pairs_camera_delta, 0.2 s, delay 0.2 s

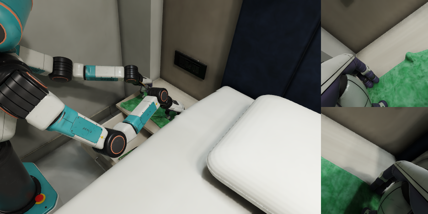R 71 49 1265, -3 72 69, 91 -27 32, 36, tips 15 22 122, 21 73 123, 4 73 123, -13 74 120, -28 77 107. L -80 -74 1387, -3 72 69, -55 56 -62, 36, tips 15 -22 122, 21 -73 123, 4 -73 123, -13 -74 120, -27 -73 107. Camera 1035, 4 -73 -69

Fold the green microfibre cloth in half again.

R: position x=+0 y=+1 z=+1 rotation rx=-0.1 ry=+0.0 rz=+0.0 grip=-3 thumb thumb_x=+0 thumb_y=+2 thumb_z=+0 index index_x=+0 index_y=-3 index_z=+0 middle middle_x=+0 middle_y=-2 middle_z=+0 ring ring_x=+0 ring_y=-3 ring_z=+0 little little_x=+1 little_y=-8 little_z=+1 | L: position x=+0 y=+1 z=+1 rotation rx=-0.1 ry=+0.0 rz=+0.0 grip=-3 thumb thumb_x=+0 thumb_y=-3 thumb_z=+0 index index_x=+0 index_y=+3 index_z=+0 middle middle_x=+0 middle_y=+3 middle_z=+0 ring ring_x=+0 ring_y=+4 ring_z=+0 little little_x=+0 little_y=+6 little_z=+1
